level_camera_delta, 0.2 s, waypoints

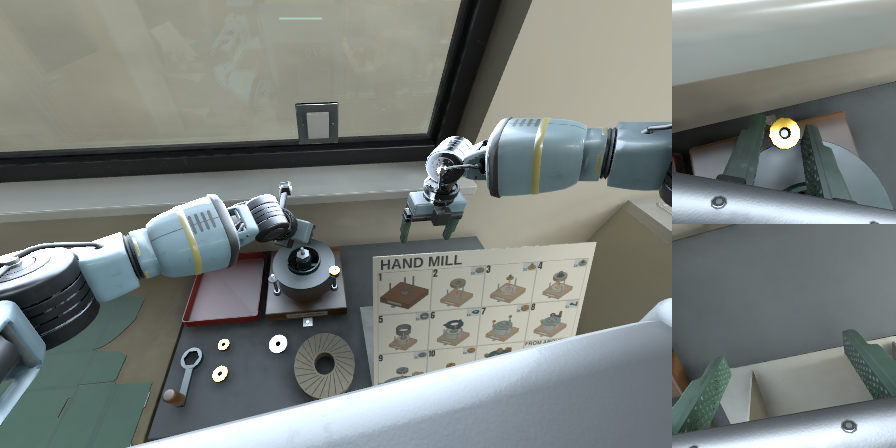R 218 473 433, 1 100 -1, 100 -1 9, 97. L -90 514 480, 21 80 56, 94 0 -35, 31. Base. Head -12 45. Camera 1434, 0 71 71, 100 0 0

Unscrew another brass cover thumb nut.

R500500500 L501501499500490499488 B500500500 E500500
